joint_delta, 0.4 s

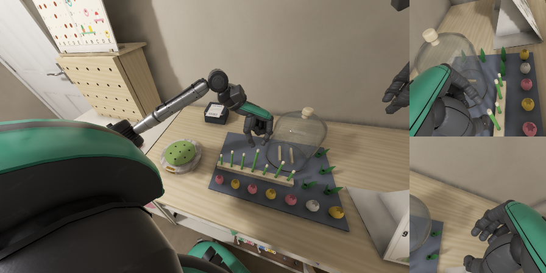R joints 98 28 -65 96 -122 98 -122, 565 -54 317, 0 0 -100, 100 0 0, 30, tips 15 24 125, 21 69 126, 4 70 125, -12 70 122, -28 72 109. L joints 38 57 -21 122 86 -76 10, 431 149 178, -22 -26 -94, -76 64 0, 8, tips 15 -30 124, 15 -63 125, 6 -43 74, -10 -40 66, -21 -39 59. Torso joints 226. Base. Head 42 38. Camera 127 58 500, 49 53 -70, 66 -74 -10

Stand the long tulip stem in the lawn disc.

R500500500500500500500499t500500500i500500500m500499500r500500500l500500500 L455505495516472541499500t500500500i500500500m500500500r500500500l500500500 B500500500
